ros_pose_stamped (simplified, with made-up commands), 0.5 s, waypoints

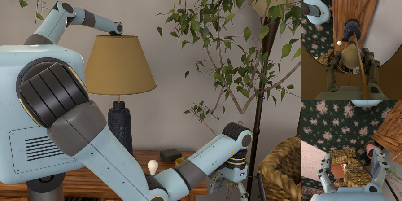R 515 -241 280, 0 0 -100, 0 100 0, 104. L 472 608 583, 3 -2 -100, 38 92 -1, 61. Camera -44 -745 812, 46 85 -27, 88 -47 1
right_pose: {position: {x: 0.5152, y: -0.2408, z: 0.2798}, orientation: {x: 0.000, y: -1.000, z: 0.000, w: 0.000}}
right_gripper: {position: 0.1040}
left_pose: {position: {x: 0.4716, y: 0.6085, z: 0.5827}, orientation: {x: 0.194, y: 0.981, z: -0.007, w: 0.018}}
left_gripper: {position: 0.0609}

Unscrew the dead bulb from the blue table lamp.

right_pose: {position: {x: 0.5153, y: -0.2409, z: 0.2798}, orientation: {x: 0.000, y: -1.000, z: 0.000, w: 0.000}}
left_pose: {position: {x: 0.4714, y: 0.6091, z: 0.5825}, orientation: {x: 0.047, y: 0.999, z: -0.004, w: 0.019}}
left_gripper: {position: 0.0523}
